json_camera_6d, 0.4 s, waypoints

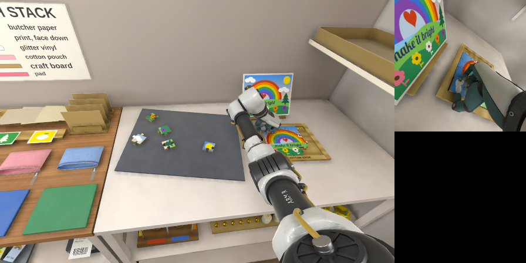R 303 -4 859, 0 67 75, 100 -4 4, 24, tips 16 20 107, 17 73 108, 7 45 62, -10 42 56, -22 42 51. Base. Head -35 38. Camera 579, 5 -73 -68
{"arm": {"position": [0.303, -0.004, 0.859], "rotation": [-0.055, -0.745, 0.665, 0.998, -0.042, 0.035], "gripper": 0.024, "thumb": [0.016, 0.020, 0.107], "index": [0.017, 0.073, 0.108], "middle": [0.007, 0.045, 0.062], "ring": [-0.010, 0.042, 0.056], "little": [-0.022, 0.042, 0.051]}, "base": [0.000, 0.000, 0.000], "head": [-0.619, 0.670]}

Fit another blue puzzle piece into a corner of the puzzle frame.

{"arm": {"position": [0.304, -0.004, 0.862], "rotation": [-0.045, -0.697, 0.716, 0.997, 0.012, 0.074], "gripper": 0.008, "thumb": [0.017, 0.033, 0.103], "index": [0.019, 0.060, 0.103], "middle": [0.007, 0.044, 0.063], "ring": [-0.010, 0.042, 0.056], "little": [-0.021, 0.041, 0.051]}, "base": [0.000, 0.000, 0.000], "head": [-0.602, 0.670]}
